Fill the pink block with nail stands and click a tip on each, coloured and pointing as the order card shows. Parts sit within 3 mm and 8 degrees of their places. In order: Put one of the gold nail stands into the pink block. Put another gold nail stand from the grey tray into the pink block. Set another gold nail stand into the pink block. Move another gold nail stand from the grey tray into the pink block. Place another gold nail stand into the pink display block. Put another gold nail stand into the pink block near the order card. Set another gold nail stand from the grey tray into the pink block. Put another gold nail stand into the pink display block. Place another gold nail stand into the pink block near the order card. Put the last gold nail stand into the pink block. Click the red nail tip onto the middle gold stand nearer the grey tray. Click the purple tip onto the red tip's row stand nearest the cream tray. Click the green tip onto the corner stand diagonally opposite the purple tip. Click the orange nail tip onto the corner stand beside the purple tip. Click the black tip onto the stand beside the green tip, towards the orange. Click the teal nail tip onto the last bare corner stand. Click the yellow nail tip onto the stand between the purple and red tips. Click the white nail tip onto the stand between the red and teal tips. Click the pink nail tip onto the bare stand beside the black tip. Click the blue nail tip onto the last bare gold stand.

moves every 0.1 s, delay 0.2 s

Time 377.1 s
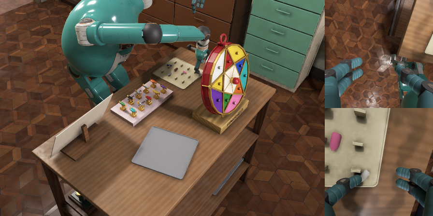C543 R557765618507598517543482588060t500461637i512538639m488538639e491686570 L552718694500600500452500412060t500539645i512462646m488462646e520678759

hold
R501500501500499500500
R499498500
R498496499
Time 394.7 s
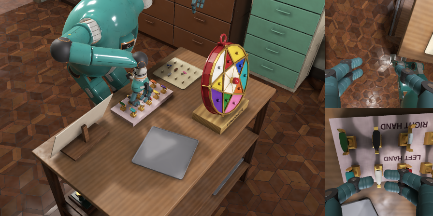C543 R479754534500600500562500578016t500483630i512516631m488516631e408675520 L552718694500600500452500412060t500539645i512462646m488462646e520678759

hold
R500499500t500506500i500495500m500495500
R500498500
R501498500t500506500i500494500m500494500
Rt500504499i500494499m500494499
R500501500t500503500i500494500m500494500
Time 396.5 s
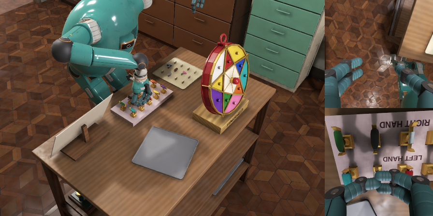C543 R479757535500600500562500578000t500494626i512502628m488502628e409676520 L552718695500600500452500412060t500539645i512462646m488462646e520678759

R500478500500492500500t500481508i500522509m500522509
R500478501501483499500t500469509i500529509m500528509
R501479502501473499500t500473506i500528505m500528505e496494503
R502479503501467500500i500518502m500518502e499495502
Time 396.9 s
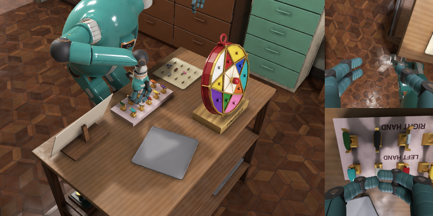C543 R479749535500600501552499585025t500478635i512520637m488520637e407675520 L552718695500600500452500412060t500539645i512462646m488462646e520678759

R504482506501464500500e503499500
R506486508502462500500
R508489510502461500500t500499500
R510492511501461500500
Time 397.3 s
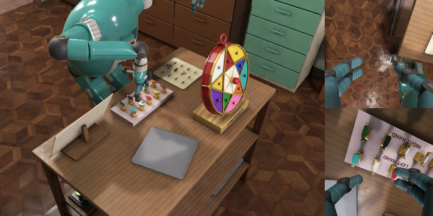C543 R480742537500600503509497600058t500462637i512537639m488537639e408674521 L552718694500600500452500412060t500539645i512462646m488462646e520679759

R511495513501462501500
R512496515501462501500
R513498517501461501500e523491504
R514500518501461501500
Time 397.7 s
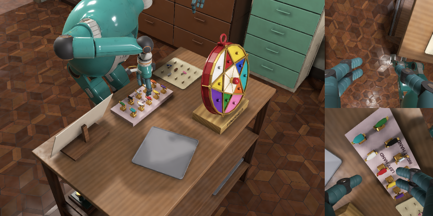C543 R485738542497600504452495588059t500461637i512538639m488538639e416672521 L552718694500600500452500412060t500539645i512462646m488462646e520679759

R515501519501462501500
R516502520501462502500
R517504521501461502500
R518505522501462501500
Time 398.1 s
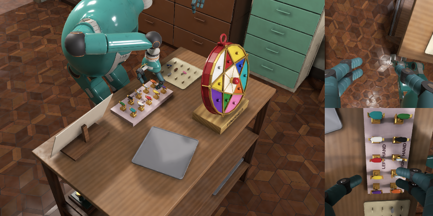C543 R491738550493600503411493546059t500461637i512538639m488538639e428669523 L552718694500600500452500412060t500539645i512462646m488462646e520679759

R519506524500462501500e532497510
R519506524500462501500e533498512
R519507525500461501500e534500514
R519508526500461501500
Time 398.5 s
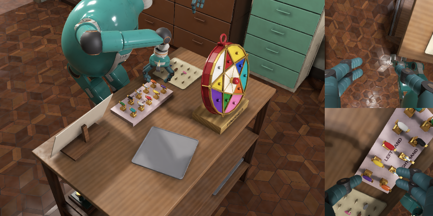C543 R501741561490599498402489482059t500461637i512538639m488538639e442669527 L552718694500600500452500412060t500539645i512462646m488462646e520678759

R520508526499462501500
R521510526499462501500
R521511527499462501500
R521511528499462500500e529504520
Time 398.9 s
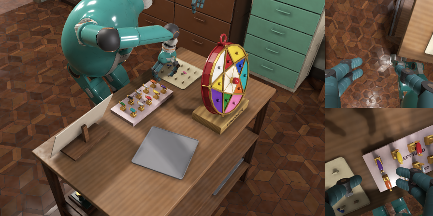C543 R508744571490599491424487436059t500461637i512538639m488538639e457671533 L552718694500600500452500412060t500539645i512462646m488462646e520678759

R521511528499462500500
R521511528498461500500
R521512528498462500500
R522512529499462500500
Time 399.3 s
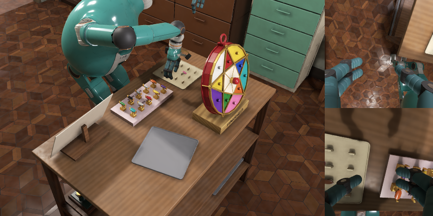C543 R518749583496599485472485405059t500461637i512538639m488538639e470674542 L552718695500600500452500412060t500539645i512462646m488462646e520679759

R522512528499462499500e520508520
R521513528499462499500
R520513527499464499500
R519512525499469499500
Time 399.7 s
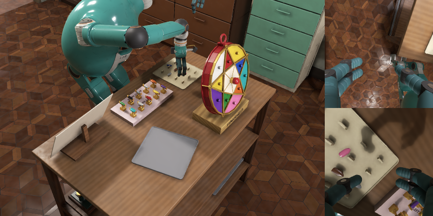C543 R528755595505598483529482406059t500461637i512538639m488538639e479678551 L552718694500600500452500412060t500539645i512462646m488462646e520679759

R517510521499482499500
R514509518500494499500
R508505510
R502501503
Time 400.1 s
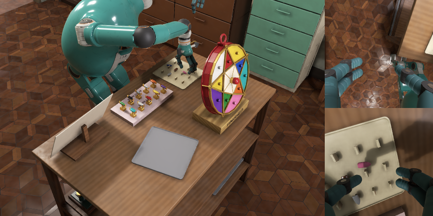C543 R536760605512598485561481423059t500461637i512538639m488538639e485683558 L552718694500600500452500412060t500539645i512462646m488462646e520679759

hold
hold
R499506500500501500500
R499512501500502500500
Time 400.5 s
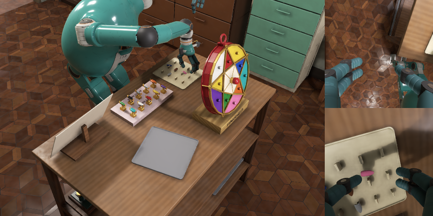C543 R538760607512598485561481423059t500461637i512538639m488538639e486683559 L552718694500600500452500412060t500539645i512462646m488462646e520679759

R499512501
R500507499
R502503497500497500500
R505501496500494500500
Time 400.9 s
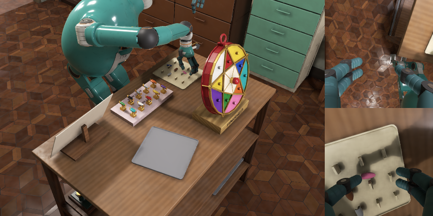C543 R537764607512598485559481422059t500461637i512538639m488538639e487685559 L552718694500600500452500412060t500539645i512462646m488462646e520679759

R507500495500491500500
R508500495500488500500
R508500495500488500500
R507500496500490500500
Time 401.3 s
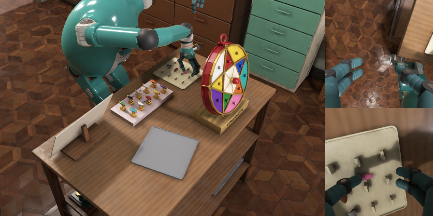C543 R539765605513598486567481429059t500461637i512538639m488538639e486686557 L552718694500600500452500412060t500539645i512462646m488462646e520679759

R504499498500494500500
hold
R499498501
R498496502
